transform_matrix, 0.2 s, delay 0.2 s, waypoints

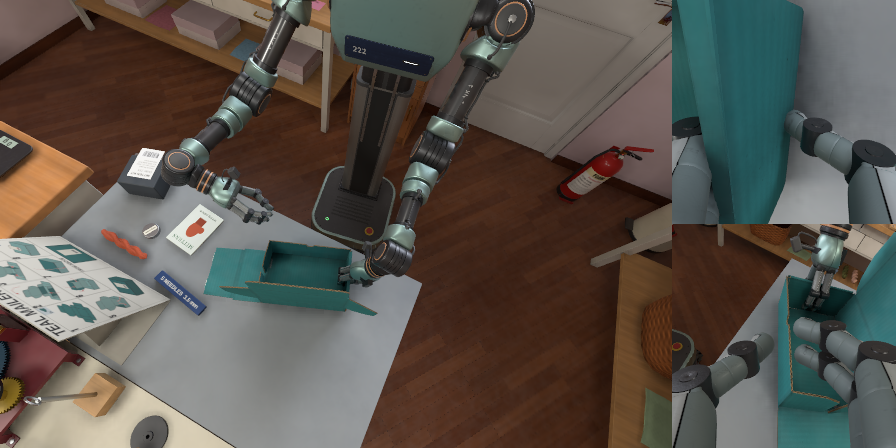R 543 -194 186, -2 90 -44, 92 19 34, 14, tips 0 -16 145, 12 15 146, -12 15 147. L 611 71 24, 8 -34 -94, -20 91 -35, 4, tips 0 8 142, 12 -13 146, -12 -14 146. Base. Camera 875 51 914, -44 -7 -90, -29 96 7
right matrix: -0.387 0.922 -0.025 0.543 0.399 0.192 0.897 -0.194 0.831 0.337 -0.442 0.186; gripper: 0.014; thumb: 0.000 -0.016 0.145; index: 0.012 0.015 0.146; middle: -0.012 0.015 0.147
left matrix: -0.976 -0.202 0.081 0.611 -0.218 0.914 -0.341 0.071 -0.005 -0.350 -0.937 0.024; gripper: 0.004; thumb: 0.000 0.008 0.142; index: 0.012 -0.013 0.146; middle: -0.012 -0.014 0.146
base: 0.000 0.000 0.000

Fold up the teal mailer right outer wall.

right matrix: -0.387 0.922 -0.025 0.543 0.400 0.192 0.896 -0.194 0.831 0.337 -0.443 0.186; gripper: 0.015; thumb: 0.000 -0.016 0.146
left matrix: -0.976 -0.201 0.080 0.598 -0.216 0.910 -0.354 0.074 -0.002 -0.363 -0.932 0.021; gripper: 0.000; thumb: 0.000 0.001 0.139; index: 0.012 -0.004 0.142; middle: -0.012 -0.004 0.142
base: 0.011 -0.012 0.015
